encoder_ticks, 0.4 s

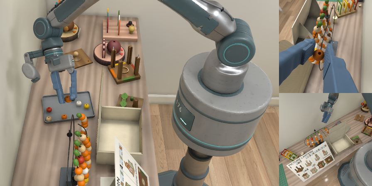R joints 24 53 84 42 73 63, 601 -83 340, -3 72 -69, 92 -24 -30, 23. Torso joints 426. Base. Camera 734 757 1218, -32 -64 -70, -93 35 10
2326,2653,3006,2531,2880,2766,23,426,0,0,2048

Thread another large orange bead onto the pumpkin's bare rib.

2216,2709,2903,2459,3001,2820,0,426,0,0,2048
